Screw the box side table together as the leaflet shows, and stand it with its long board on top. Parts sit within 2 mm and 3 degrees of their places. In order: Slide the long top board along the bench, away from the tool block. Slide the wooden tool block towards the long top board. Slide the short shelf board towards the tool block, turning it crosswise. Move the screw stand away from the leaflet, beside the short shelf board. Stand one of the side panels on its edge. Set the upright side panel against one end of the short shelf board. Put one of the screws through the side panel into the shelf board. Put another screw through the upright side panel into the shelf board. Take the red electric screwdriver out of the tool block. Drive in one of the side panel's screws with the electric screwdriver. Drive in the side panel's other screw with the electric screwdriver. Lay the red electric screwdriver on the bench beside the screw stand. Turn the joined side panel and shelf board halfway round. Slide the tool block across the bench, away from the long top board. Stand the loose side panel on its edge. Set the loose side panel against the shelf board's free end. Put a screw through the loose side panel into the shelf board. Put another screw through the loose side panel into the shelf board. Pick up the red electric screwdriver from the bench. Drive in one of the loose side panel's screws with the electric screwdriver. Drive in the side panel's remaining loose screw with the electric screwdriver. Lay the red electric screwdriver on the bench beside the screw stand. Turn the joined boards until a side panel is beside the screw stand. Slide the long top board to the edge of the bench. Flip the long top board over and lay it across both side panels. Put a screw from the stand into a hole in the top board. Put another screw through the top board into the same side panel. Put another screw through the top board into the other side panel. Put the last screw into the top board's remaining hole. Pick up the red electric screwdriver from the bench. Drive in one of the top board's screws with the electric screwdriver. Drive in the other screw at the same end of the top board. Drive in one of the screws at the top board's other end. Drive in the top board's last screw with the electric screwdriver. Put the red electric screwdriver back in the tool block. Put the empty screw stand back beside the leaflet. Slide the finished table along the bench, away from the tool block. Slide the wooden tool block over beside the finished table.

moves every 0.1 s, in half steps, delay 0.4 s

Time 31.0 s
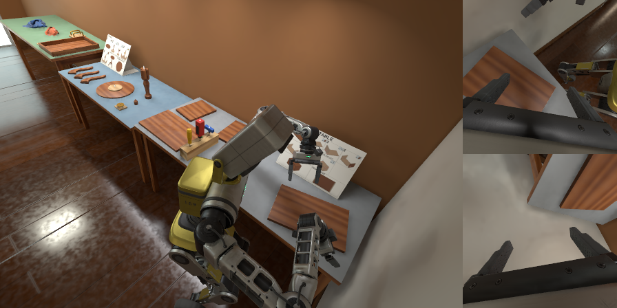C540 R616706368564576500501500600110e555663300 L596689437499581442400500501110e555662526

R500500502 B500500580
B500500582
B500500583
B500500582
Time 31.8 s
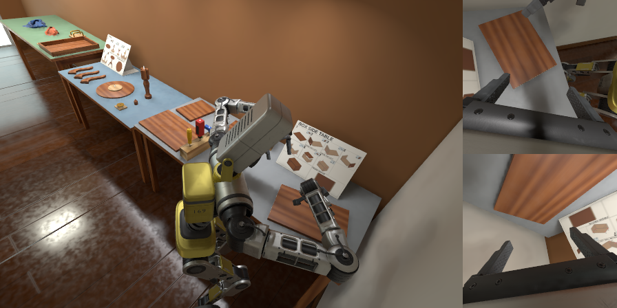C540 R622706424558577528456500590110e597663336 L572689477526581448410500456110e496662538

B500500567
B500500561
R500500498 B500500554
B500500546
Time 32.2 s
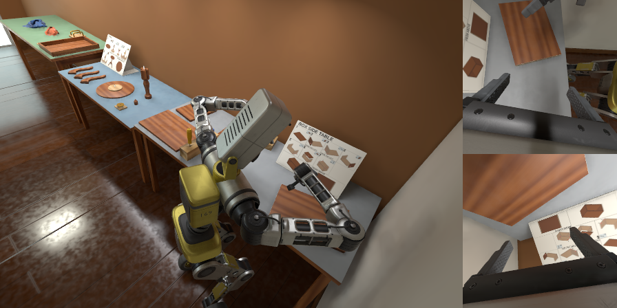C540 R614706451550577541437500578110e610663360 L554689491537581455423500436110e466662534

B500500538
B500500530
B500500521
R502500498 B500500511
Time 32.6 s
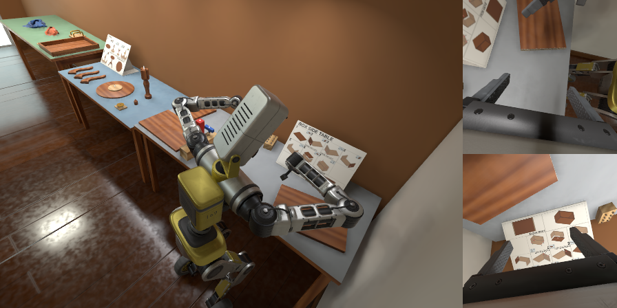C540 R605706469542577548425500566110e616663379 L540689499544581462434500424110e446662526

L502500498500502500500
hold
hold
hold
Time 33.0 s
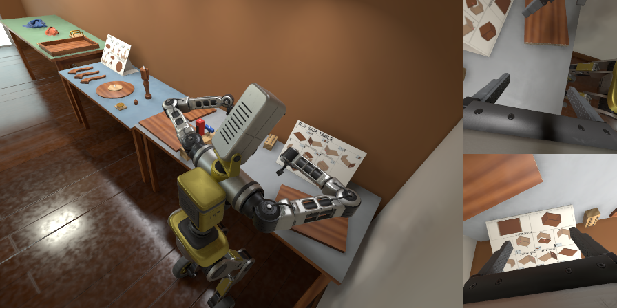C540 R601706476539576551421500561110e618663387 L533689502546581465440500420110e438662522

R534490475493512509500 L514532477505498506500
R566482449488524519500 L530566452513498513500
R583484437488530523500 L535580441515498513500
R581494436488530523500 L531578440513496511500
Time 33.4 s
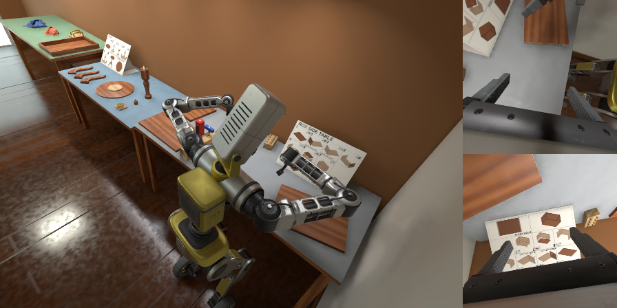C540 R601706476539576551421500561110e618663387 L534689502546581464439500421110e438662523

R581504436488532521500 L529578442511494509500
R581514436490534519500 L531576440513496507500e584492523
R579524436492534519500 L533576440513496507500
R575530436495534518500 L535574441511494507500
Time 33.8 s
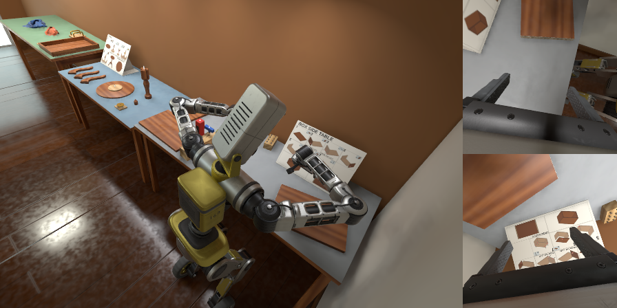C540 R617704464535586537435494575110e619661375 L540704490539588473441502420110e450661528

R573538438495536516500 L539572441511492509500
R571544440495536516500 L545570443511492513500
R571548442495536514500 L555566446511492515500
R569550441495536512500 L560562451510490519500e642518455
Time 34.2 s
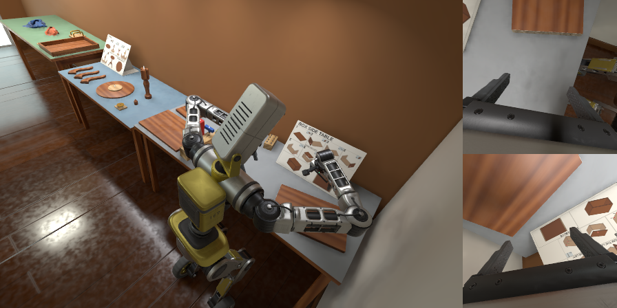C540 R633708450530592524456491590110e619664365 L547721477535592483443506418110e472661531

R565554443495536510500e497512484 L568554455510488523500
R565556443495538508500 L574546460508486527500
R565558443496538506500 L581538466506486531500
R563560443496536506500 L579530472506486531500
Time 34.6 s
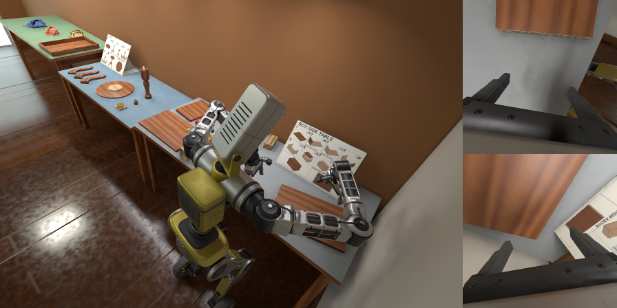C540 R648718437525596513483491598110e618668360 L558735466524597493448507415110e503665526

R561560443496538506500 L551514484502490520500
R561558443494538503500 L519504493
R561556443494538502500
R559550447494538502500
